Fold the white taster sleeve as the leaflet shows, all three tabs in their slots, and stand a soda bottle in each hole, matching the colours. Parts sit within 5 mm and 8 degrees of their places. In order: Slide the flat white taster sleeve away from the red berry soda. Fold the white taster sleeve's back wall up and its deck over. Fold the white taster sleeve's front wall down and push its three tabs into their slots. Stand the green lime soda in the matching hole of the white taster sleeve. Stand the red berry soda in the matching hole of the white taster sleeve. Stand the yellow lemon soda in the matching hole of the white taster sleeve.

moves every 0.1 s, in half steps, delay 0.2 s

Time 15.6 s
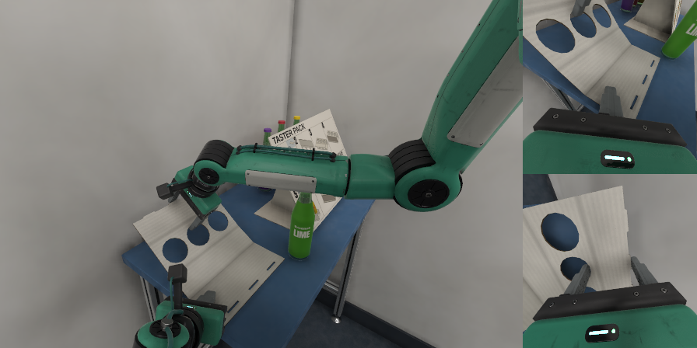C527 R452600389447577537437436544077e572553351 L474623348514550585599500484000e495554223

R534464480520498527500e568506460
R532468479517498524500e559504459
R527476483516498519500e546502464
R517486490510500510500e524500480
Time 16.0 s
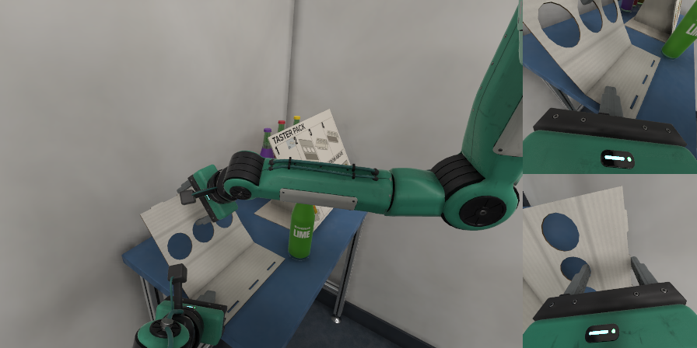C527 R459592385433558546453419534077e586555341 L474623348514550585599500484000e495554223

R508496496503500502500e508498496
R501498498e500500503
Re499500504
hold
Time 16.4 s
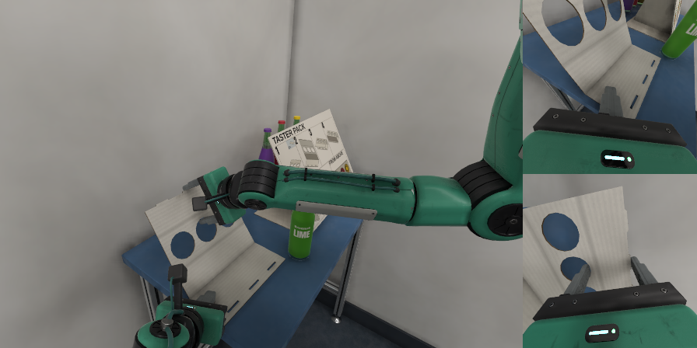C527 R461590383430553548457415531077e590555338 L474623348514550585599500484000e495554223

hold
R491508506494498491500
R481518513488498482500
R472528519484498474500
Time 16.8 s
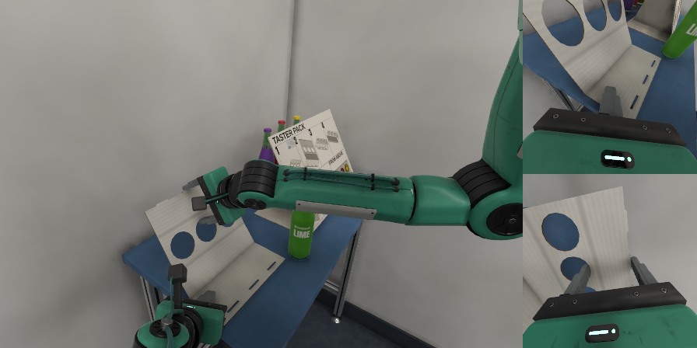C527 R460591384431555547455417532077e588555340 L474623348514550585599500484000e495554223

R469532519483500473500
R471534516484500471500
R474534516484500471500
R475538514481498472500e429484538
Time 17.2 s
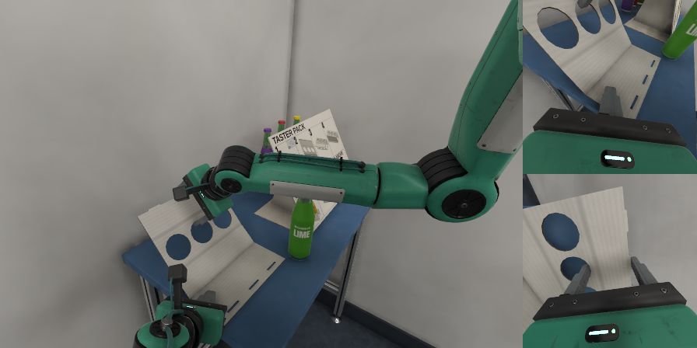C527 R454598388444573538440432542077e575554349 L474623348514550585599500484000e495554223

R478540514481498472500e427482536
R481542513483500473500e426480528
R483542510483500473500
R485538507484500474500
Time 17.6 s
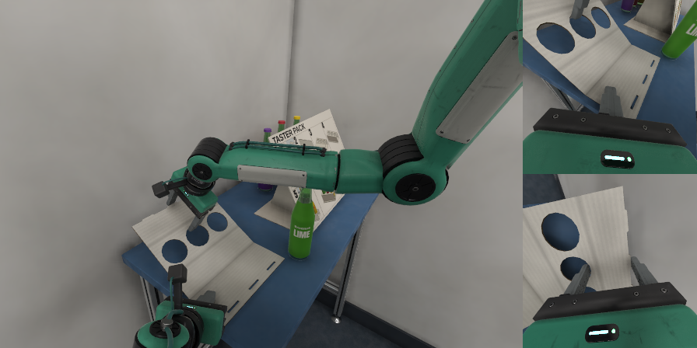C527 R449607392461588526428453550077e560550356 L474623348514550585599500484000e495554223

R489530505488498479520
R494516501493500490500
R500504500498500496500
hold
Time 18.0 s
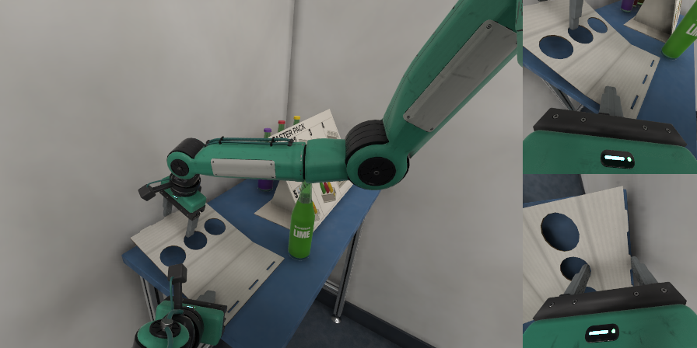C527 R446614393475595517422470554097e548546359 L474623348514550585599500484000e495554223

R500500503500500500500
R499512502493500493500
R496524502488500482500
R497534500484500474500
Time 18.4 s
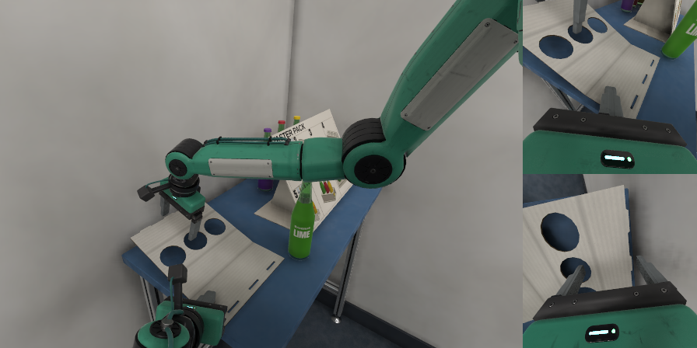C527 R446615393477596515421473555097e546545360 L474623348514550585599500484000e495554223

R500534497481498472500
R509514491483500476500
R515486489487500483500
R525454486493500490500
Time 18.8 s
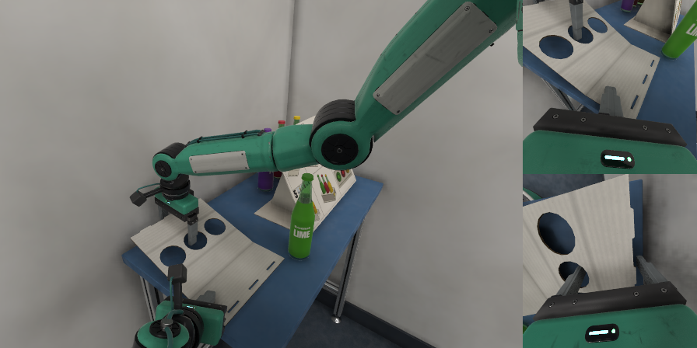C527 R446621393496600503418495557097e532536362 L474623348514550585599500484000e495554223

R528428485
R533418482e552528503
R535418478
R540424475
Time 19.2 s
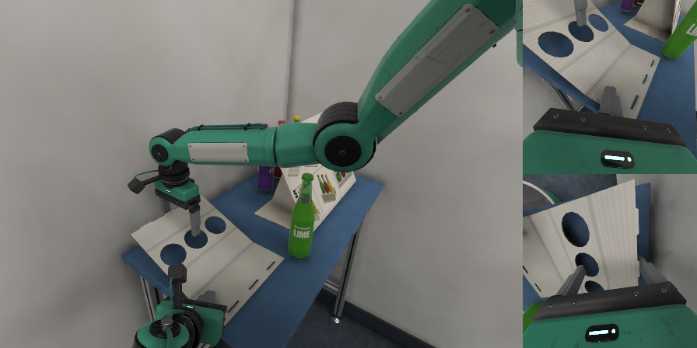C527 R450610390500600500418500557098e536539362 L474623348514550585599500484000e495554223

R545426471
R551430467497500500500
R554436465495500504500
R560442462486500510500
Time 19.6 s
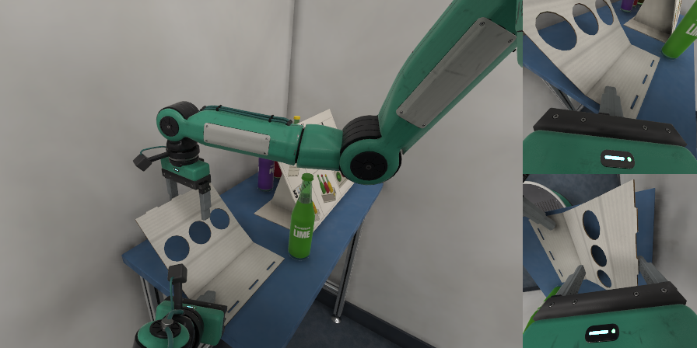C527 R460592384499600499418500557098e550546361 L474623348514550585599500484000e495554223

R562448461478500514491e566522483
R562456461474500519500e570520479
R560466462472500522480e571520470
R553476464473500525500e572518465
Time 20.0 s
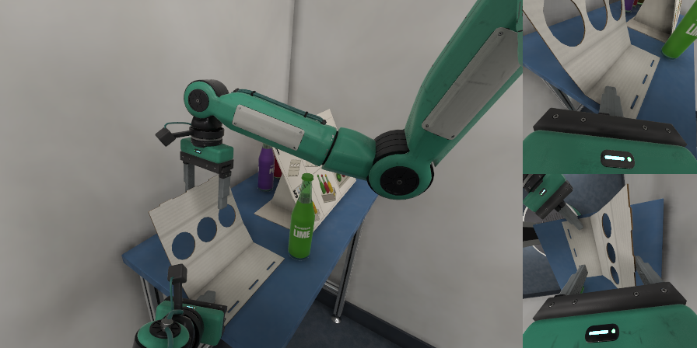C527 R471582376491599488417499556089e560550358 L474623348514550585599500484000e495554223

R547486469477500528471
R539500474482498532500
R532514479488498531471
R522524486496498526500
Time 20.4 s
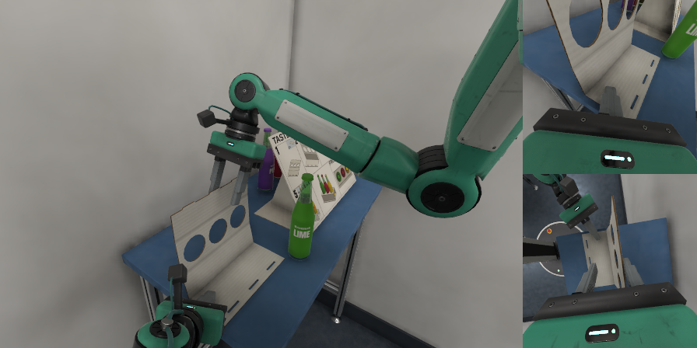C527 R481578369472592472418493557041e576553350 L474623348514550585599500484000e495554223

R512526494500500520500
R504518498502500511500
R501508498
hold
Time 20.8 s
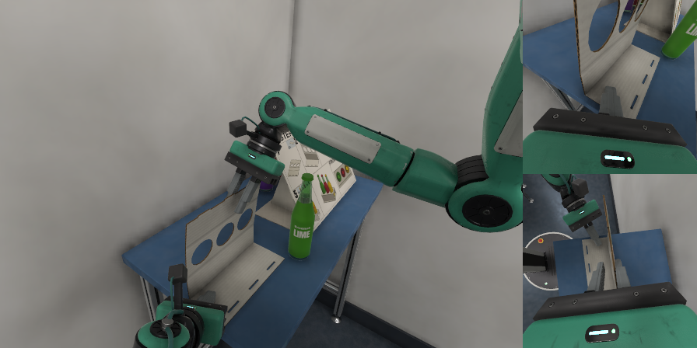C527 R485582367457585469420480556020e589555343 L474623348514550585599500484000e495554223

R501500498500500500480
hold
R501498498
hold
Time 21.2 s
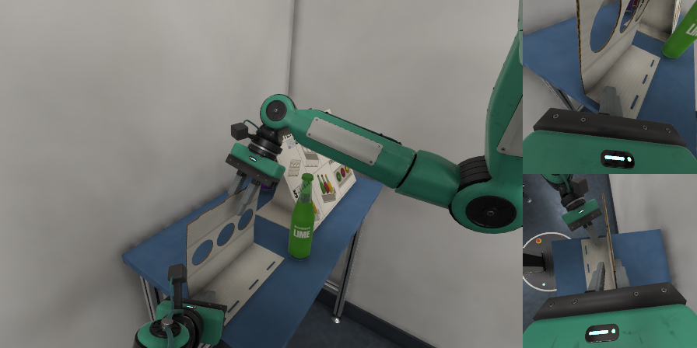C527 R485583367456584469420479556003e590555342 L474623348514550585599500484000e495554223

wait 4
R500500497
hold
hold
R507504490507500507500
R516508482513500517500
R524514477517502524500
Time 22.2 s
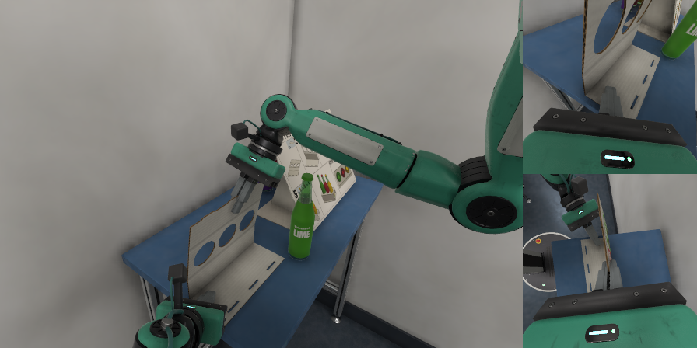C527 R485583367456584469420478556003e590555342 L474623348514550585599500484000e495554223

R524520477521502530500
R522524476522500531500
R520528480522500531500
R517534480521500530500
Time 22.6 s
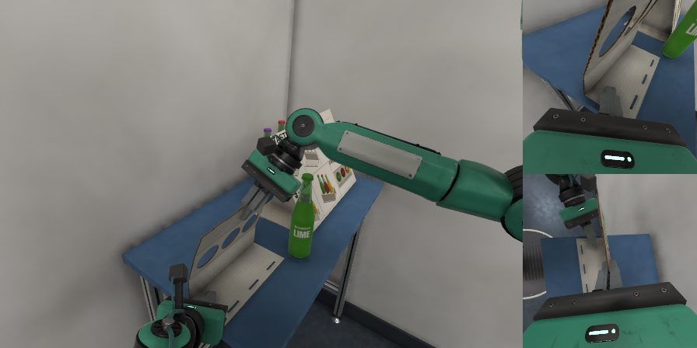C527 R491585363438576482428453551003e607552330 L474623348514550585599500484000e495554223

R516536482521500530500
R516534482521500530500
R513534482521500530500
R510534483522500531500e553478526
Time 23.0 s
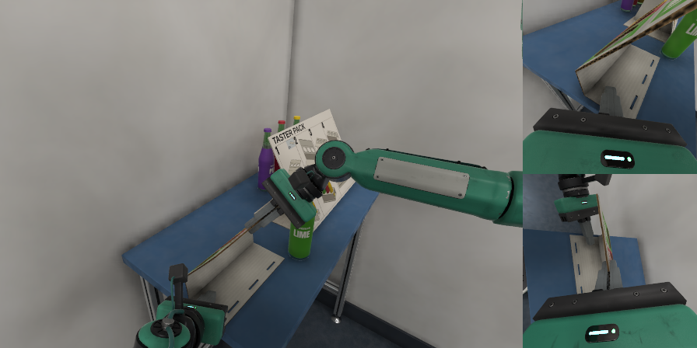C527 R494590360424564492439433543003e617548324 L474623348514550585599500484000e495554223

R509534484521498530500
R508532486517498527500 L500504493
R506528492514498522500 L498494489
R505520496509498511500 L489484470
